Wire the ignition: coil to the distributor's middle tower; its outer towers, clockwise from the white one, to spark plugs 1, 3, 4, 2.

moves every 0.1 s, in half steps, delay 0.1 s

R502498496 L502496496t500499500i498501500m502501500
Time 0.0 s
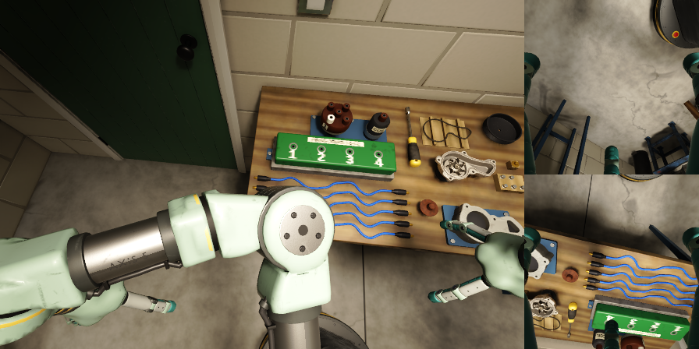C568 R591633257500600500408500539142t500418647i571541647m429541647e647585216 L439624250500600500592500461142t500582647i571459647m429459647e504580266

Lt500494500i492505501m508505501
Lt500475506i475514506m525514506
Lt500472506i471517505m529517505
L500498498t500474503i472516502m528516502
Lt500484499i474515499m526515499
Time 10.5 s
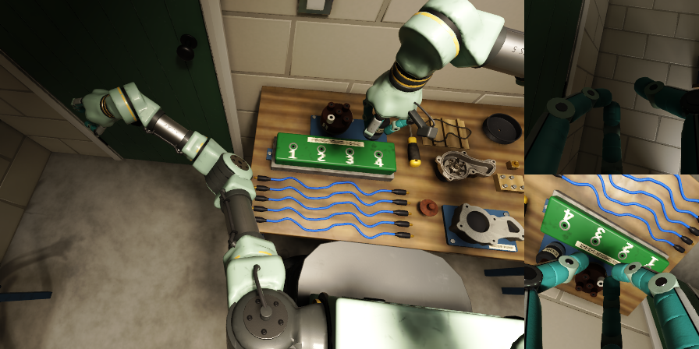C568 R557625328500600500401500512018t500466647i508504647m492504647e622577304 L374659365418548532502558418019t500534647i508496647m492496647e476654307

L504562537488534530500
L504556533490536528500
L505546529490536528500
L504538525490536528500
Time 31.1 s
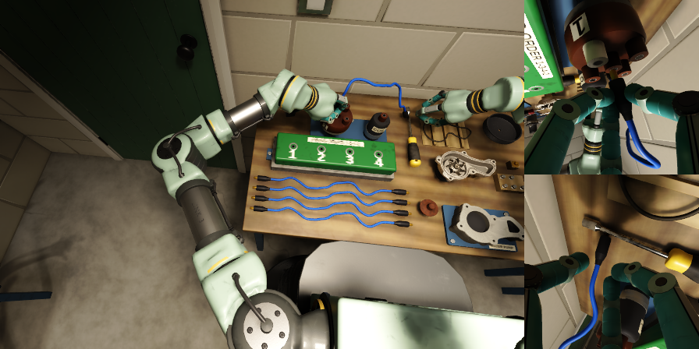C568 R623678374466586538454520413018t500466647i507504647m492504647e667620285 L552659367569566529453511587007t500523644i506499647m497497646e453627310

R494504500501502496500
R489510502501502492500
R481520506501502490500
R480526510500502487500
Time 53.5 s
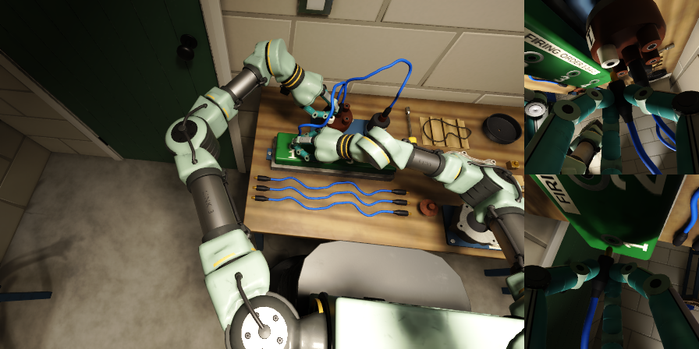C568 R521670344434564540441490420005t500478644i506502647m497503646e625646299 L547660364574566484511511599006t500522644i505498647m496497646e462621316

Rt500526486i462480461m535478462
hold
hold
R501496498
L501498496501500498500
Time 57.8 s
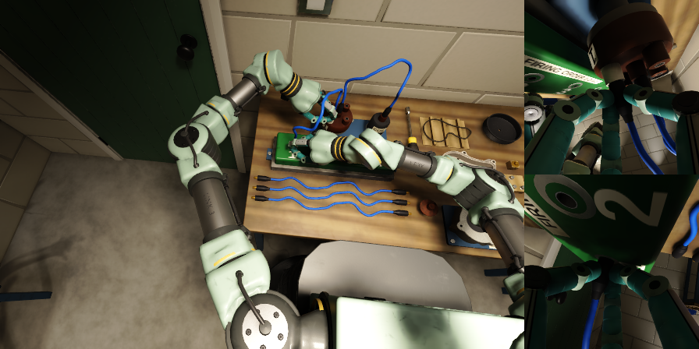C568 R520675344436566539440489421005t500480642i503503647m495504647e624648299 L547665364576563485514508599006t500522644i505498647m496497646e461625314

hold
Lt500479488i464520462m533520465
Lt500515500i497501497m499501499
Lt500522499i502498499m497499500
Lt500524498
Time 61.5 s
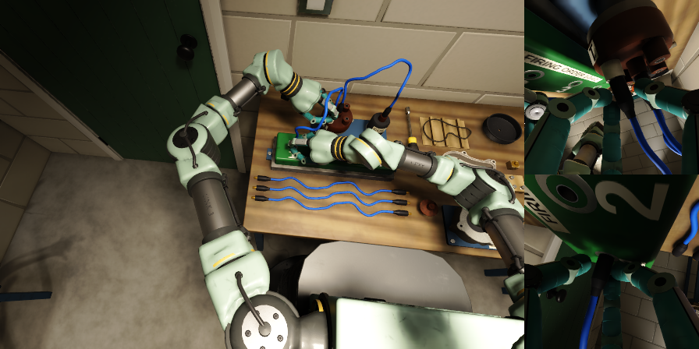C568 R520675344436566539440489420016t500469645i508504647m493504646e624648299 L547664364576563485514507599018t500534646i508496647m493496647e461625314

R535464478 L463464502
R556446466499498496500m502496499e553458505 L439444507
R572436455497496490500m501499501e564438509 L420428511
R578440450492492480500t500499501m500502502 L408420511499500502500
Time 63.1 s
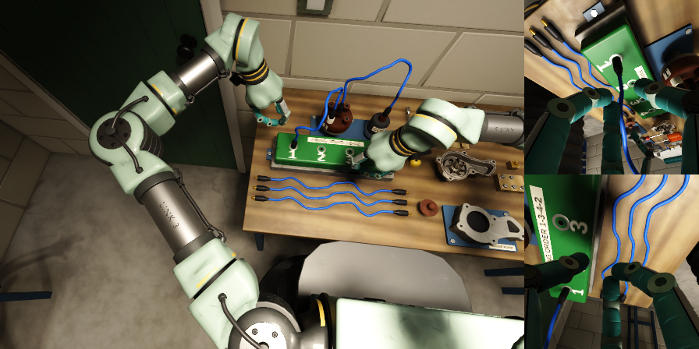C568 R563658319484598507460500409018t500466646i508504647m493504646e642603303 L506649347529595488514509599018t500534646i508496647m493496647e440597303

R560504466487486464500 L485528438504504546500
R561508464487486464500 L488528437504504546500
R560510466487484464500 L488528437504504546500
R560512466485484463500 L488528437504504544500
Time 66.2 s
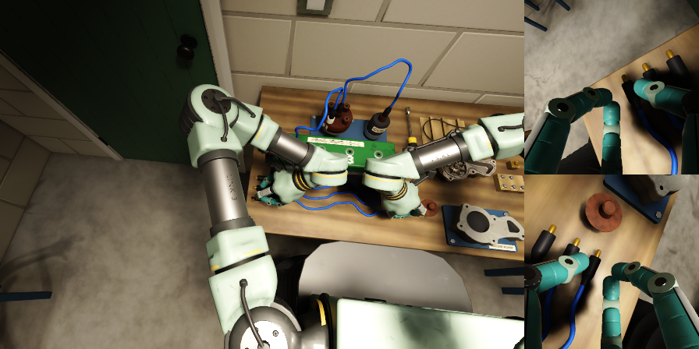C568 R597683296559579485489490401018t500466646i508504647m493504646e623602309 L498683308440580499511510599018t500534646i508496647m493496647e472604320

R482546492501500511500 L519544487498500487500
R489548494 L513546492
R497540497501500503500 L506540496
R501528496 L502528494
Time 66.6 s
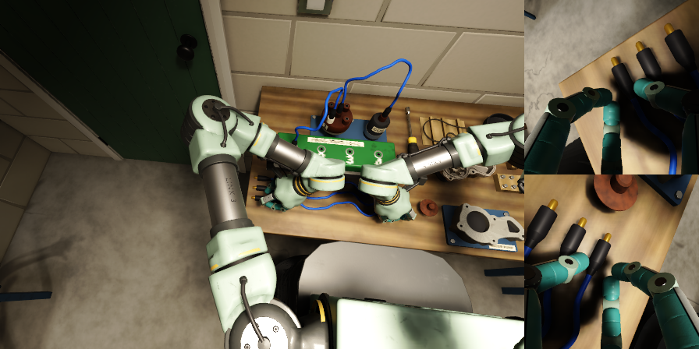C568 R595691295555582485489489401018t500466646i508504647m493504646e623609309 L500691306444583498512511599018t500534646i508496647m493496647e471611320

R503514492500500500500 L497514490502500501500
R506506487499500496500 L492506487501500504500
R513500487499500491500 L482502490501500511500
R520500492500500487500 L478500497501500515500
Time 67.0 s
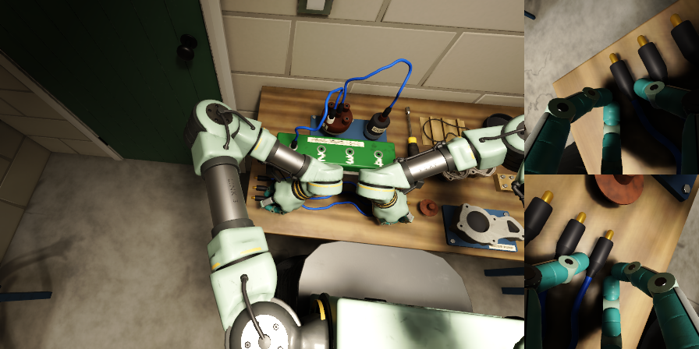C568 R596693294557581485489489401018t500466646i508504647m493504646e622611309 L499693305442582498511511599018t500534646i508496647m493496647e472613320

R520500498499500489500 L478500501503500516500t500500501
R514500503501500492500 L486500504
R508502501499500496500 L493502502
R504502499 L497502501499500502500
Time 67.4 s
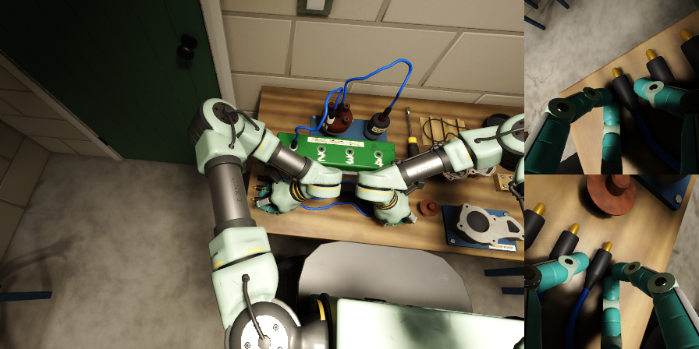C568 R598694294561577485488490401018t500466646i508504647m493504646e621611309 L496694306437578499511510599017t500533647i508496647m493496647e474613321

Lt500501500
Rt500501501 Lt500501500
Lt500502499
Rt500501501 Lt500503499
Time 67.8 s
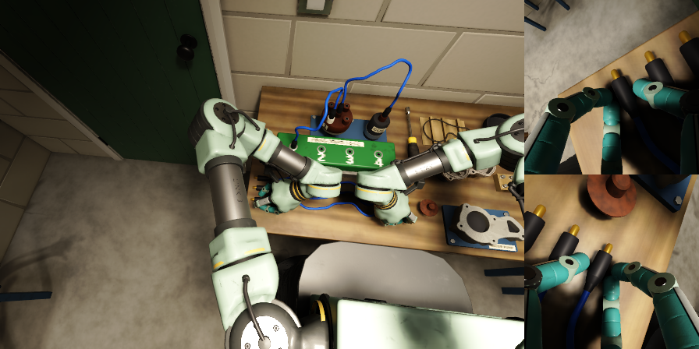C568 R598694294562577485488490401017t500467647i508504647m493504646e621611309 L495694306437577499511510599017t500533646i508496647m493496647e474613321

hold
Rt500504500i496498499m503499500 Lt500498501i496502500m503502500
Rt500506500m504498501
Rm504498500
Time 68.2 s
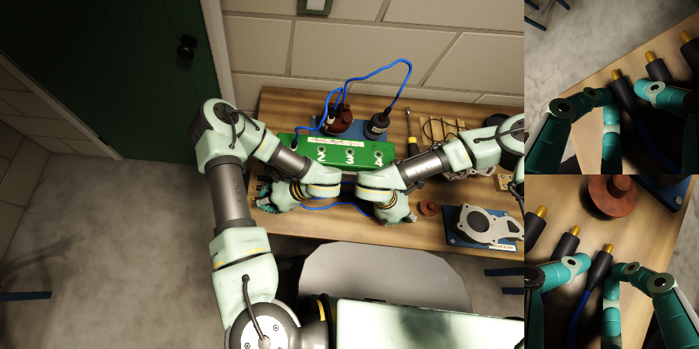C568 R598694294562577485488490401014t500470647i507503647m493503647e621611309 L495694306437577499511510599016t500533646i507497648m494497647e474613321

Rt500506500 Lt500496500
Rt500502499m504499498 Lt500496500
Rt500518492i477488483m523487482 Lt500496500
Rt500533481i462479460m538478459 Lt500496500
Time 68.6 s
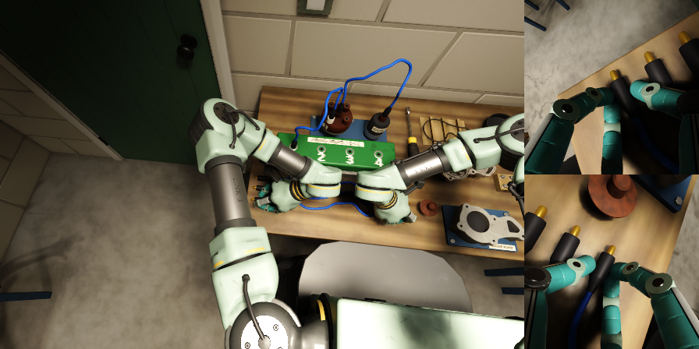C568 R599694294562577485488490401009t500474646i506502647m495502647e621611309 L495694306437577499511510599013t500529646i507498648m494497648e474613321

Rt500537476i458478450m542477449 Lt500498500
Rt500530483i462480460m537479460 Lt500484494i476512483m522512484
Rt500528485i463480463m535479463 Lt500469483i461521460m538521461
Ri463480462 Lt500463476i456523446m543523447
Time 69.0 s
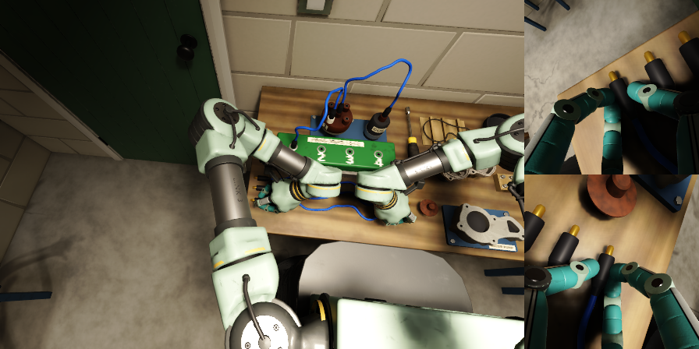C568 R599694294562577484488489401006t500477644i506502647m497503646e621611309 L495694306436577499511510599008t500525645i506499647m496499647e474613321

Lt500463475i456523442m543523444
Rt500527485 Lt500468480i458522450m540522452
Lt500474487i462520460m535521462
Lt500475487
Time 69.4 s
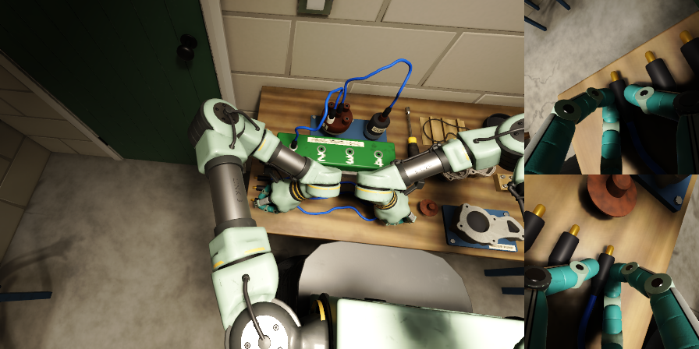C568 R599694294562577484488489401006t500477644i506502647m497503646e621611309 L495694306436577499511510599006t500523644i506499647m497497647e474613321

hold
hold
R497474497501500503500 L503472497
R494446498503500505500 L508444496501498496500
R488412498504502518500 L514412496502496482500
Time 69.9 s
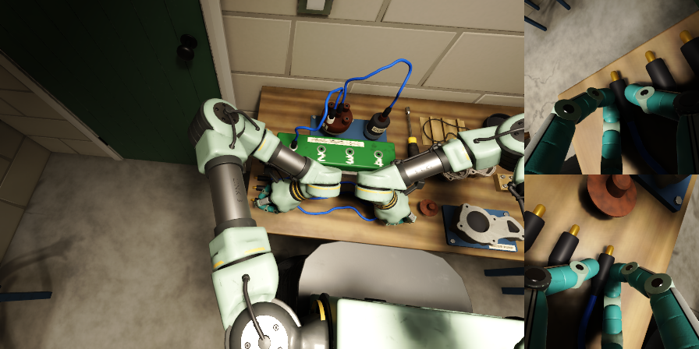C568 R598692294561578485488490401006t500477644i506502647m497503646e622608309 L496692306437577499511511599007t500524644i506499647m496498647e474610321

R484396499506506532500 L518396498500494468500
R481398500507508541500 L517396506499492460500
R478412501509510543500t500529484i461479459m537478459 L515406518498492455500t500470483i459521453m538522455
R478434503511510544500t500533480i459478452m539476452 L509422537498492455500t500467479i456523446m541524448
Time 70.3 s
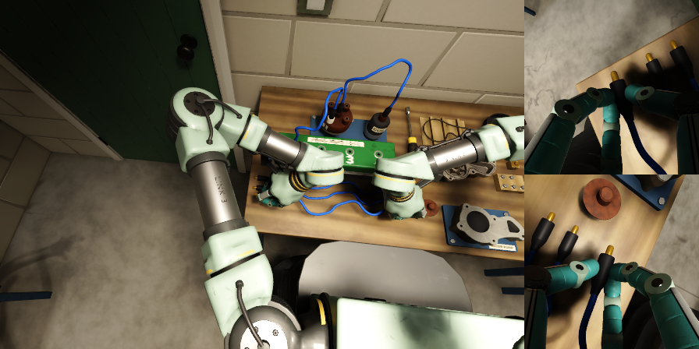C568 R595676295545588487487492401006t500477644i506502647m497503646e635597305 L499675306452588496509509599007t500523644i506499647m496498647e459599315

R475448504511510544500t500529484i461479459m537478459 L503432554498492455500t500464475i455524438m543525440
R473462504511512544500t500527485i463480462m535479462 L498442569498492455500t500464476
R473470504511512544500 L495448578498494455500
R473478506511512544500 L493454584500494458500m542525441
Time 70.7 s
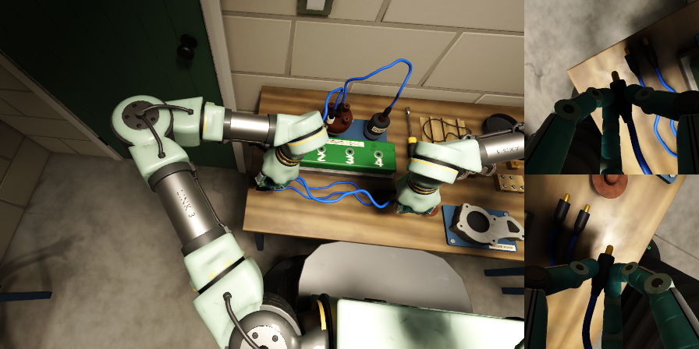C568 R589667296519598491482494402006t500477644i506502647m497503646e648598300 L500664316479598493506508599006t500523643i506499647m497497646e443596305

R474482508512512544500 L491456588500494458500
R474484514513514542500 L497458590500494456500
R475484523513514542500 L503460592498494455500
R474486533513514542500 L512462590498494455500
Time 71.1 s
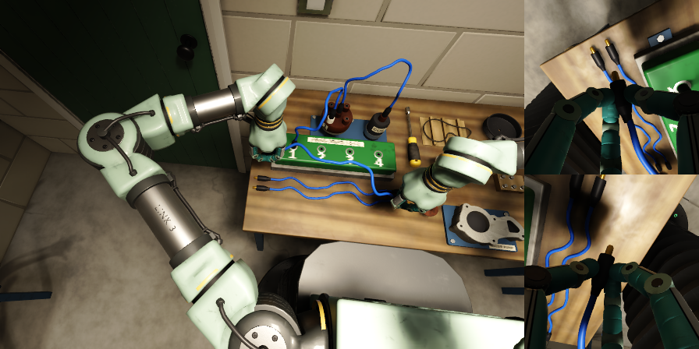C568 R584664298492600499476497403006t500477644i506502647m497503646e659604293 L500657332506599491505508600006t500523643i506499647m497497646e436598300

R475486542512512544500 L518462591500494458500
R476486551512512544500 L527462587500494458500
R479486561512514544500 L536460588500494456500
R480488571512514544500 L543462586498494455500
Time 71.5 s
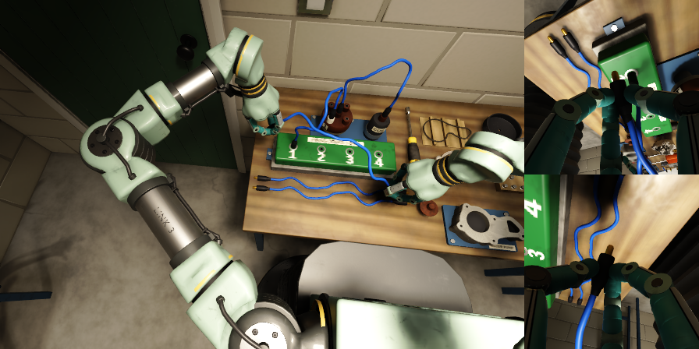C568 R578662307467594508469497405006t500477644i506502647m497503646e667613286 L504650349532594490504509600006t500523643i506499647m497497646e439601303

R479488580512514544500t500531482i460479456m538477456 L549462586498494455500
R477490585512512544500t500534478i458477448m540476448 L560466584498494455500
R476494589513512542500t500537474i456476441m542474441 L569472583500494456500
R472502588512512540500 L584490577500494458500
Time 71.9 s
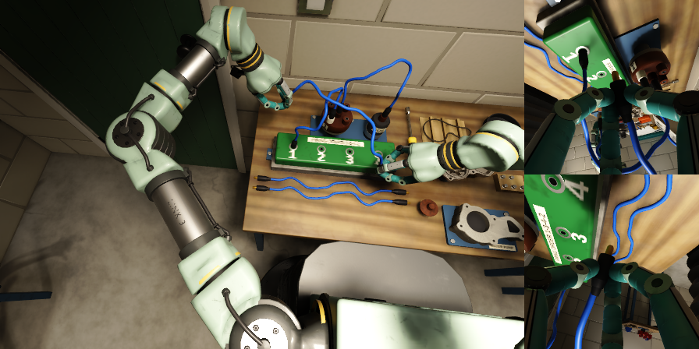C568 R574660322444581518463495407006t500478644i506502647m497503646e670624282 L514644364557581490503510599006t500523643i506499647m497497646e448605310

R470512583511512537500t500536475 L596510566500494462500
R468524563509510529500 L605536544499494472500
R469534542507506517500 L607556521499496483500
R472536520t500536476 L596566503
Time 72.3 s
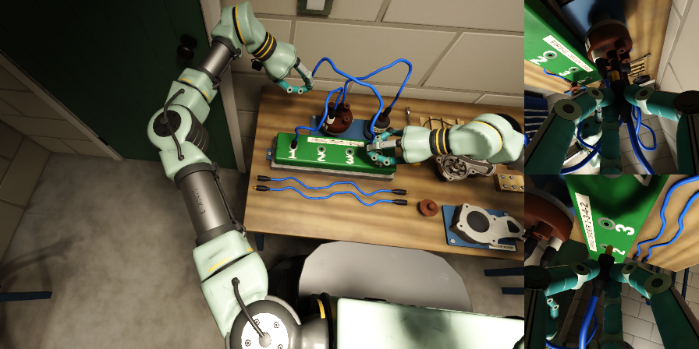C568 R568663336430567526458492410005t500478643i506502647m497503646e666634281 L532647376573568491502511599006t500523643i506499647m498497646e462613316

R475534511501502503500t500532480i458477450m540475450 L583564492
R480528504t500527485i462479460m536477460 L563552490
R487520502t500526487i463480463m535478463 L545538492
R492510499i463480462 L527520494
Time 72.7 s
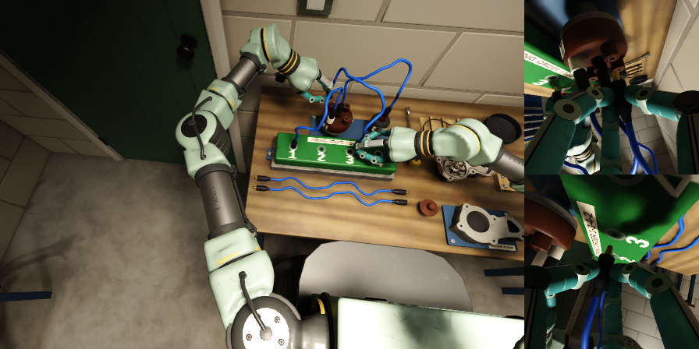C568 R564669339429565528457492410006t500478644i506502647m497504646e663639282 L546658375575566491502511599006t500523643i506499647m498497646e468620318

Rt500526486m535478462 L512508496
hold
hold
hold
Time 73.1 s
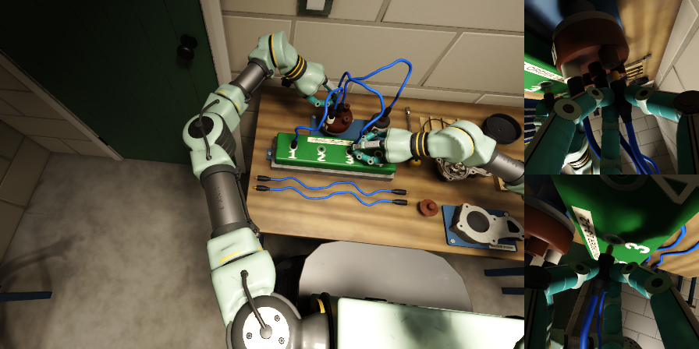C568 R563670339429565528457492410006t500478644i506502647m497503646e662639283 L548660375575566492502511599006t500523643i506499647m498497646e469621318

hold
hold
hold
L499496496
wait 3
R499500497 L499500496498496499500
R499502497496502499500 L499502497494494498500
R499504497494504498500 L499504497492492497500
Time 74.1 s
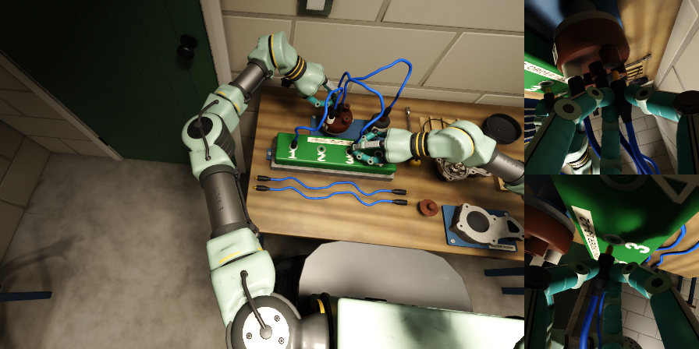C568 R563670339429565528457492410006t500478644i506502647m497503646e662639283 L548660375575566492500512599006t500523643i506499647m498497646e469622318

R498504499494504498500 L499504497492494497500
R498506499 L501506498494496498500
R499508497 L501506498
R499510496 L501508496
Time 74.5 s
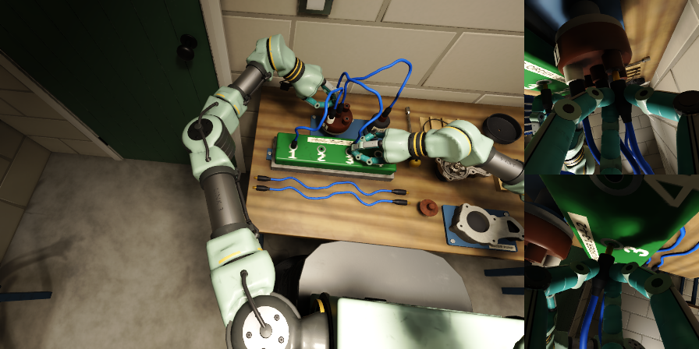C568 R563672339430567527455490411006t500478644i506502647m497503646e661639283 L548662375576564491498516599006t500523643i506499647m498497646e469623318

R499512497 L501510496
R501514498 L499514496
R501516498t500530482i460478455m538477455 L499516496
Rt500534478i458477448m541475448
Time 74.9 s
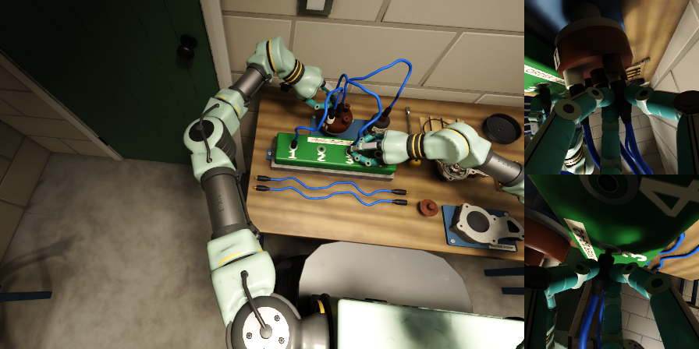C568 R563673339430566528456490411006t500478644i506502647m496503646e661641283 L548663375576564492498515599006t500522643i506499647m498497646e469624318

R501514498t500536475i456476441m542474441 L501512496
hold
hold
hold
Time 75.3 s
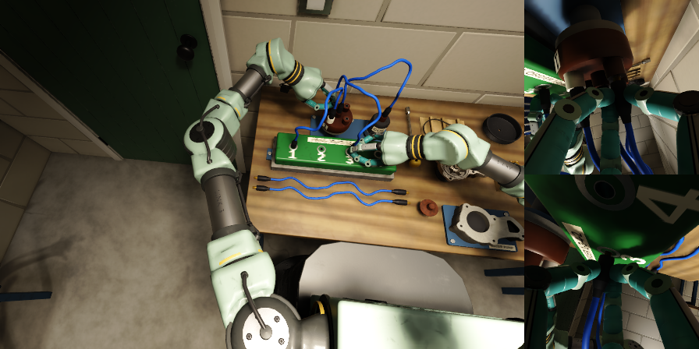C568 R563674339430566528456490411005t500479643i505503646m497504646e661641282 L548663375576564492498515599006t500522643i506499647m498497646e469624318

Rt500535477
R501512498 L501514496
R501518498 L501520496
R501526498 L501526496
R500532500 L501532496
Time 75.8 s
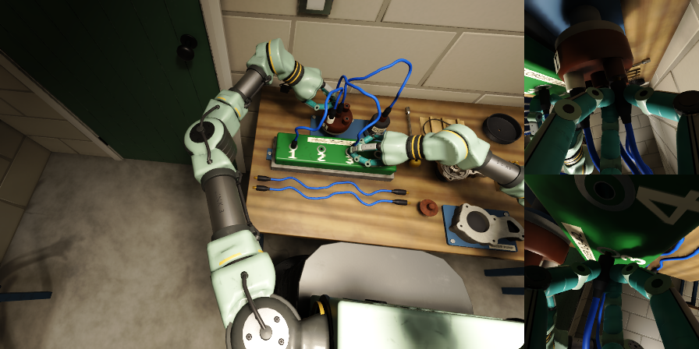C568 R563674339430566528456491411005t500479643i505503646m496504646e661641282 L548664375577564492498515599006t500522643i506499647m497497646e470625318

R500538500497502497500t500535476 L501538496497500501500
R500542500i457475442 L501544498i455524439
R498540499 L499540497
Rm544473440
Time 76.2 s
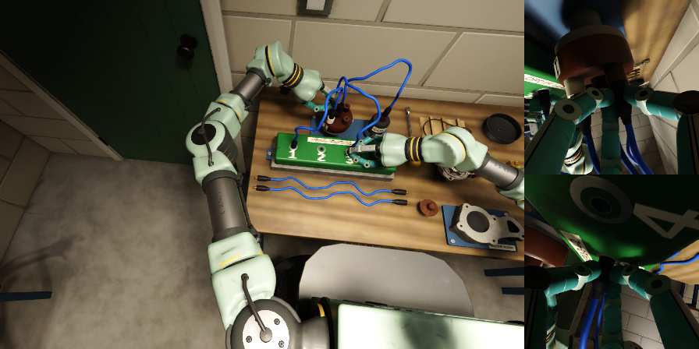C568 R563675339430565529455492411005t500480643i504503646m495504647e661643282 L548665375578563493498514599005t500522643i505499647m497497646e470626318

R499530497 L501532496
R499518497 L501520496
R499508497t500534477 L501512496
R499502497 L499504496
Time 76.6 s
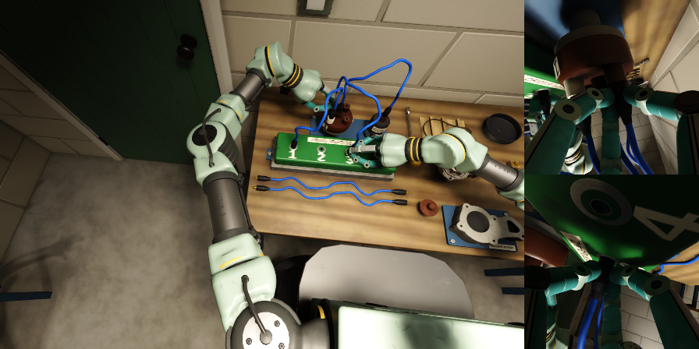C568 R563675339430566529455492411005t500480643i503503646m495504647e661642282 L548665375577563493498514599005t500522643i505499647m497497646e471626318

R499500497 L499502496
hold
hold
R499498496 L499500496
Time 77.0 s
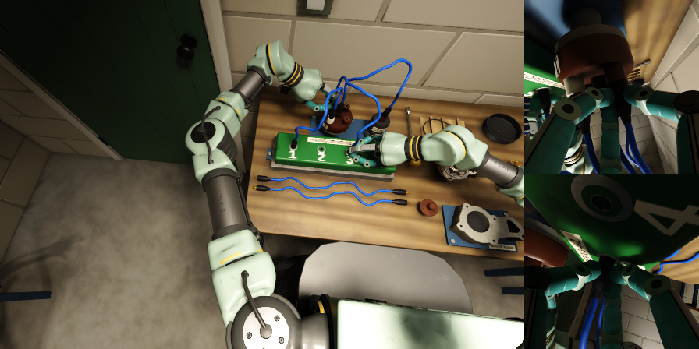C568 R563675339431567528455490411005t500480643i504503646m495504647e661642282 L548665375577564492498516599006t500522643i506499647m497497646e470625318

R499494497 L499496496
R499492497 L499494496
R499490496t500533479i459476445m543474444 L499492496
Rt500528484i462477455m540475454
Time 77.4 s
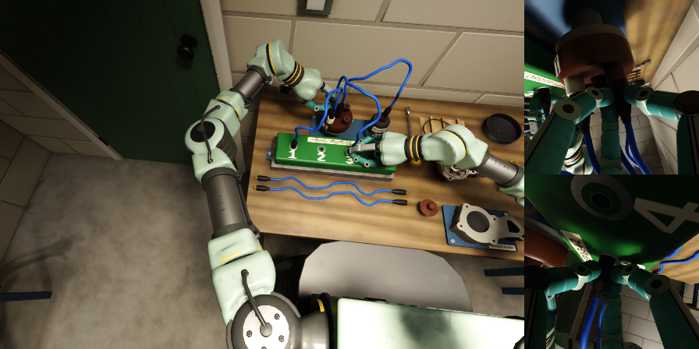C568 R563675339431567528455490412005t500480643i504503647m496504647e661641283 L548665375576564492498516599006t500522643i506499647m498497646e469625318

Rt500530482i460477452m541475451
Rt500533478i458476445m543474444
Rt500535476i457475441m543473440
hold
Lt500481490i462519461m533521464
Lt500512500i494501496m500502498
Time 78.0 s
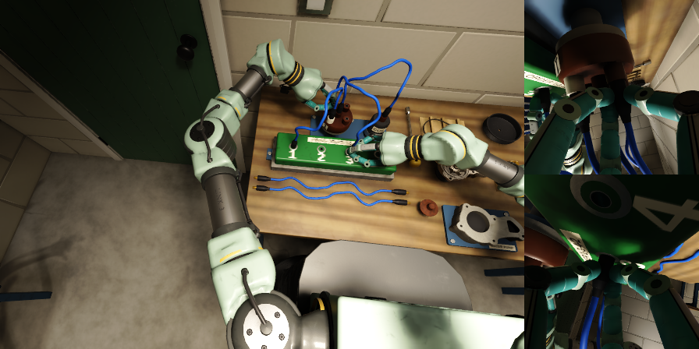C568 R563675339431567527455490412005t500479643i505503647m496504647e661641282 L548664375576564491498516599006t500522643i506499647m497497646e469625317

Lt500516500i501497499m496499500
Lt500516499
Lt500506501m498499500
Lt500497503
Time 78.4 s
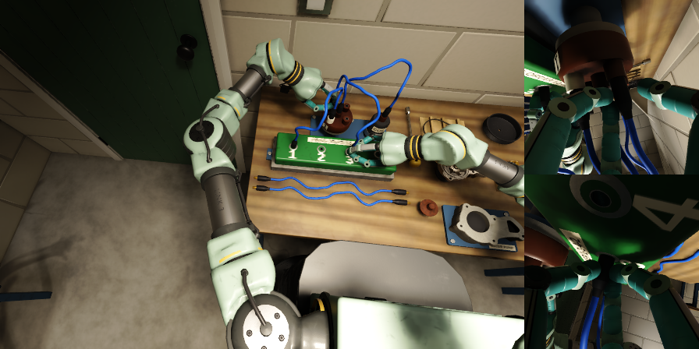C568 R563675339431567528455490412005t500479643i505502647m496504647e661641282 L548664375576564492498516599021t500539643i508497647m493495647e469624317

Lt500494503
Lt500495502m499502500
Lm499503500
Lm500504500
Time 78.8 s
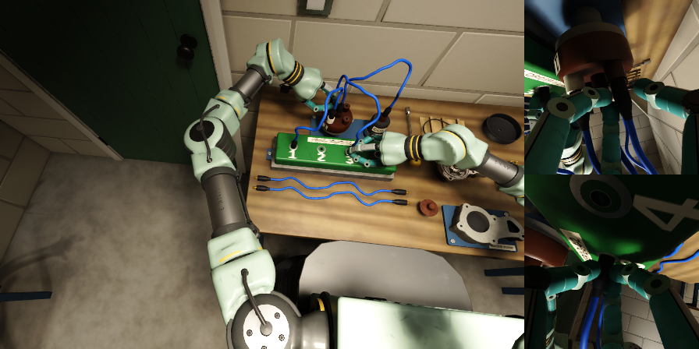C568 R563675339431567528455490412005t500479643i505502647m496504647e661641282 L548664375576564492498516599017t500533646i508497647m493496647e469624317

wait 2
Rt500502497i480489484m521487483 Lm501503499
Rt500481500i502502500m497500500 Lm501502498
R501492498t500477499i502502500
Rt500478498 Lm501501498
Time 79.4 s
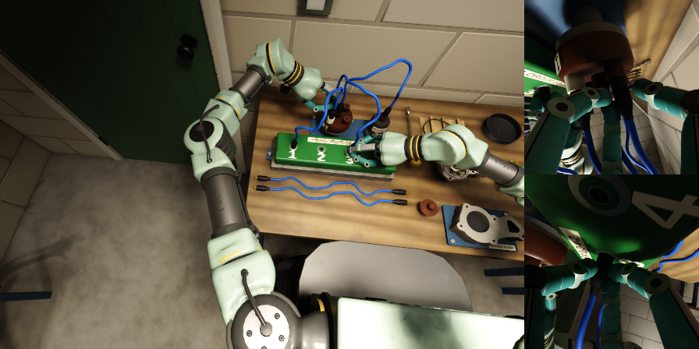C568 R563674339431567528455490411014t500469643i507502647m494503647e661641283 L548664375576564492498516599017t500532646i508496647m493497647e469624317

Rt500497502
Rt500508504 Lm501500499
Rt500512503m501499499 Lm502500500
Rt500508501m502498499
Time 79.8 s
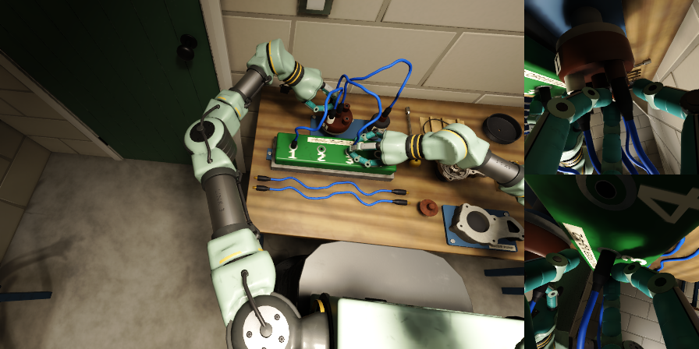C568 R563674339431567528455490411021t500462645i507504647m492505647e661641283 L548664375576564492498516599017t500532646i508496647m493496646e469624318

Rt500504500m503498498 Lm502500501
Rt500502500m503497498 Lm501500501
Rm504497498 Lt500501500
Rm504497498 Lm500501499
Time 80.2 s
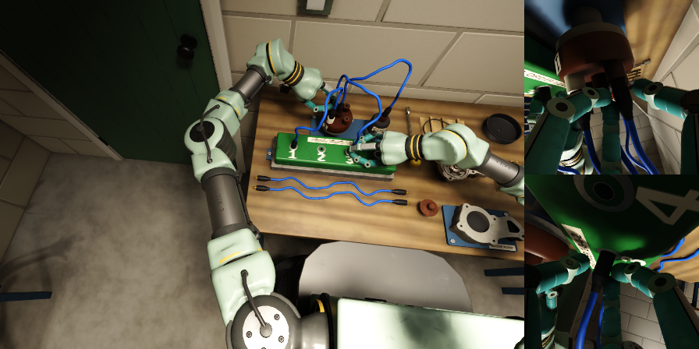C568 R563674339431567528455490411016t500468646i508504647m493504647e661641283 L548664375576564492498516599017t500533646i508496647m493496647e469624318

hold
R503496497m504497498 L497494497
R518482491 L482482498
R535466484e530472487 L460464499
R556444472497498495500 L434442501
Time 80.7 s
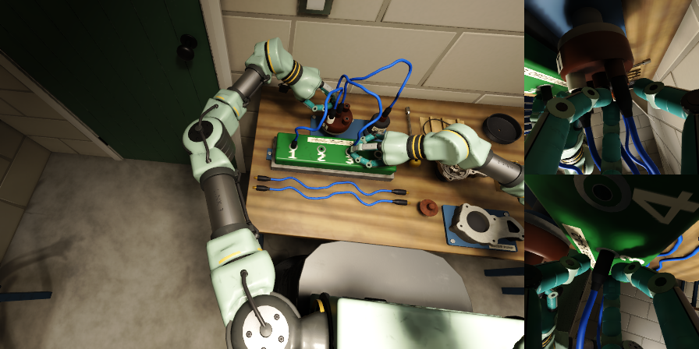C568 R566672338431567528455490411015t500468646i508504647m494503646e663639281 L545662375576564492498516599018t500533646i508496647m493496647e468623317

R567434464496496488500m501500500 L414426498501500503500
R565438459493492477500t500499501m499501501 L401428488501502511500
R553450461492490468500m499502501 L395440473501506522500
R539464465489488463500t500499501 L400464458501508534500
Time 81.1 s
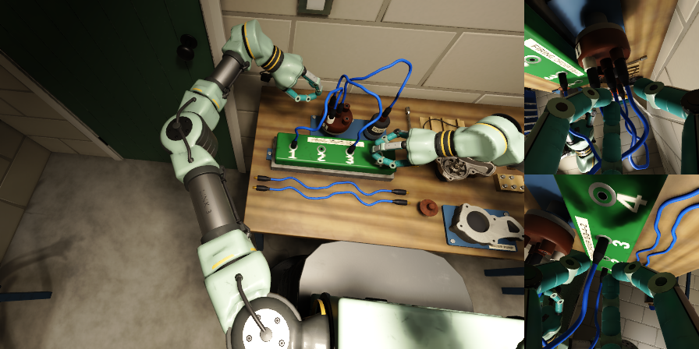C568 R577662332438575523457492410017t500467646i508504647m494503647e671627279 L529650374572568491498515599018t500533646i508496647m493496647e458614314

R534472469488488460500 L410484448501508540500
R527478471486486459500 L424500443502508543500
R527482471488486460500 L434508440502510545500
R524486472488488460500 L443514438502510545500
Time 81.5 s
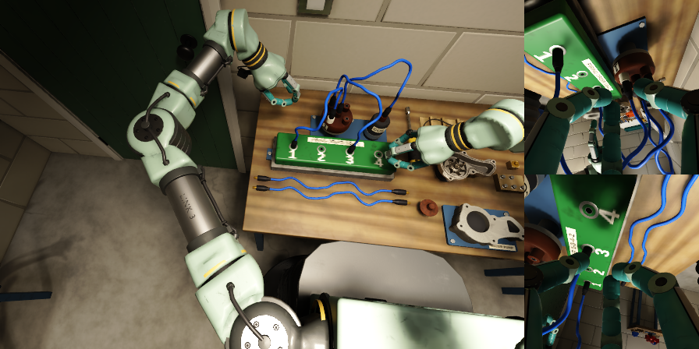C568 R583658326457589512463495407017t500466647i508504647m493504647e669614284 L513650366553584490499513599018t500533646i508496647m493496647e448605310

R524490472489488458500 L449516438502510545500
R522492472489488458500 L453518438502510545500
R522496472488488460500 L457520439502510545500
R524498472488488460500 L464520439502510545500
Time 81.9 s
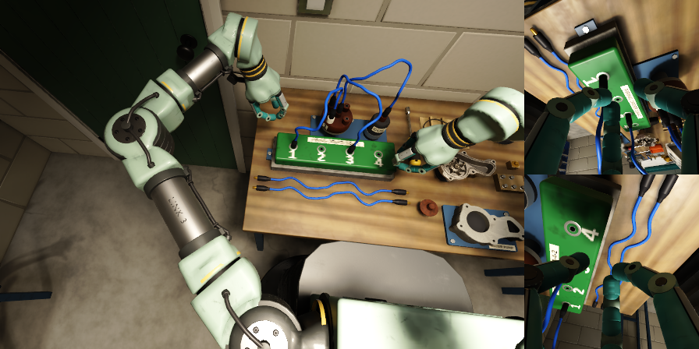C568 R587658321480598503468496405017t500466647i508504647m493504647e663603290 L504654355527596489502511599018t500533646i508496647m493496647e444599306

R524502472488488460500 L468520438502508545500
R524506474488488460500 L475520437502508545500
R524510472488488460500 L478522435502508545500
R522514472488488460500 L484520435504510546500
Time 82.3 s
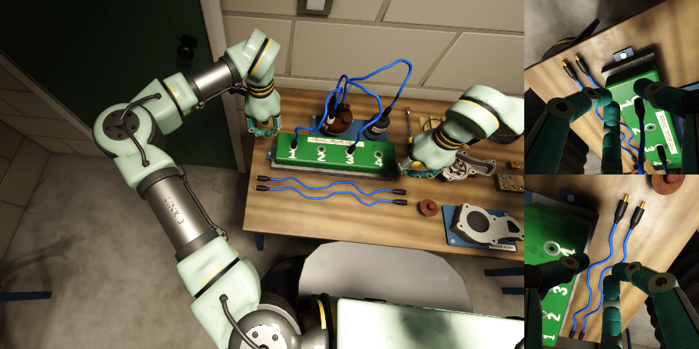C568 R592659317504600495474496403017t500466647i508504647m493504647e655595295 L497658344499599490504510599018t500533646i508496647m493496647e443595305

R522516472490488461500 L488522437502510545500
R522520472490488461500 L494522437502510545500
R524522472488488460500 L497522435502510545500
R525526470488488460500 L502524433502510545500
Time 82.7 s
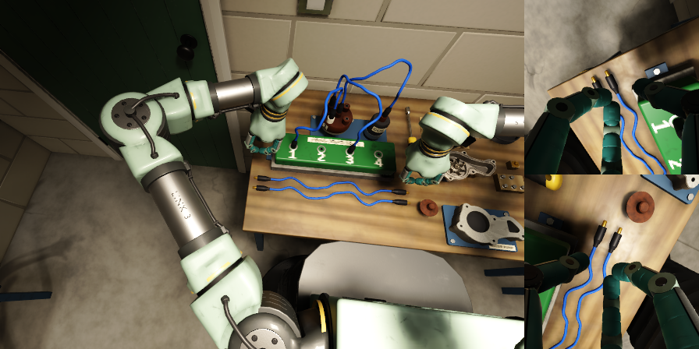C568 R597663312529595489481494402017t500466647i508504647m493504647e646591300 L494663334472596493507510599018t500533646i508496647m493496647e449591309

R522530472488488460500 L503526434502508543500
R520534471490488461500 L505530434502508543500
R518540472490488461500 L507538435502508543500
R510552478492490468500 L511550442502508537500
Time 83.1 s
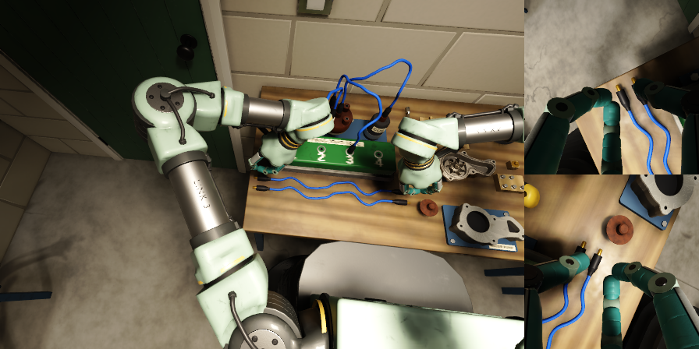C568 R601668307552584485486491401017t500466647i508504647m493504647e634590305 L494668322447585497510510599018t500533646i508496647m493496647e461591315

R499562483494492475500 L517560455501506528500
R491558489496496486500 L518558472501504517500
R489546494 L515548486
R492528497 L510530495
